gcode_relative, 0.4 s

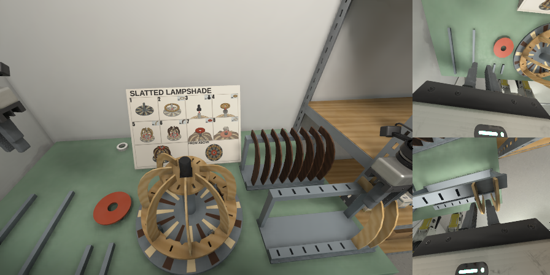R 348 -366 162, 0 0 -100, 13 -99 0, 21. L 379 420 272, 0 0 -100, -2 -100 0, 18. Base. Head 2 38. Camera 126 3 506, 78 3 -62, 4 -100 0

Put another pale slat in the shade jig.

T1 G91 G1 X-0.1 Y-0.3 Z-3.0
